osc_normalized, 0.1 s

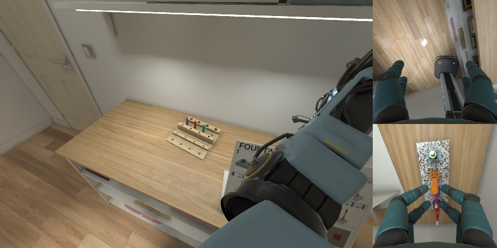R 33 -731 144, 0 1 -100, 33 -95 0, 22, tips 18 -19 131, 19 19 132, -19 17 131, -19 -17 131. L 508 213 341, 0 0 -100, 0 -100 0, 112, tips 19 66 131, 19 -66 131, -19 -66 131, -19 66 131. Base. Head -46 41. Camera 111 -62 635, 52 -54 -66, -72 -70 0

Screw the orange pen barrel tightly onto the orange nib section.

[0.008, -0.009, 0.008, 0.001, 0.001, 0.177, 0.61, 0.000, 0.000, 0.000, 0.000, 0.000, 0.000, 0.000, 0.000, 0.000, 0.000, 0.000, 0.000, 0.000, 0.000, 0.000, 0.000, 0.000, 0.000, -1.00, 0.000, 0.000, 0.000, 0.000, 0.000, 0.000, 0.000, 0.000, 0.000, 0.000, 0.000, 0.000, 0.000, 0.000, 0.000, 0.000, 0.000]
